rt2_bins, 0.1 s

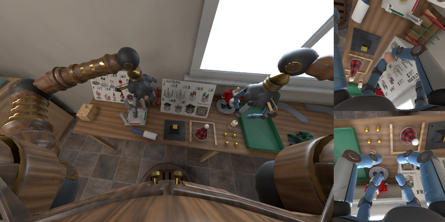R 423 -407 376, 0 1 -100, 82 57 0, 54, tips 0 -36 179, 37 0 179, 0 37 179, -37 0 179. L 545 123 344, 16 -7 -98, 41 91 0, 23, tips 0 22 178, 128 0 171, 0 -21 179, -128 0 171. Base. Head 0 57. Camera 106 -3 869, 54 0 -84, 0 -100 0

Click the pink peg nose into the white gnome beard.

0 128 128 128 128 128 128 185 128 128 128 128 128 128 128 128 128 128 128 128 128 128 128 128 128 128 245 128 128 128 128 128 128 128 128 128 128 128 128 119 107 123 128 128
